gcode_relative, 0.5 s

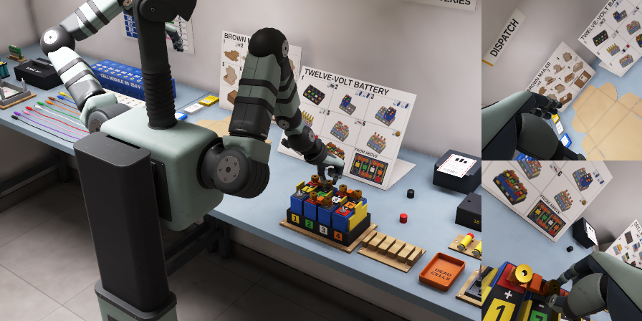R 460 -199 121, 1 -1 -100, 92 -40 1, 5, tips 10 27 104, 13 53 105, 5 37 53, -9 36 47. L 434 360 400, 0 0 -100, -100 0 0, 81, tips 13 10 103, 18 -89 104, 3 -89 105, -11 -90 102. Base. Camera -853 -1016 1087, 66 57 -50, 63 -77 -6

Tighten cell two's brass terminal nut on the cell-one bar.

T1 G91 G1 X0.6 Y0.3 Z-0.4 A0.0 B0.0 C27.8 S12.0
T1 M100 (thumb) -0.3 -7.7 0.3
T1 M100 (index) -0.5 5.9 0.5
T2 G91 G1 X0.1 Y0.3 Z-0.1
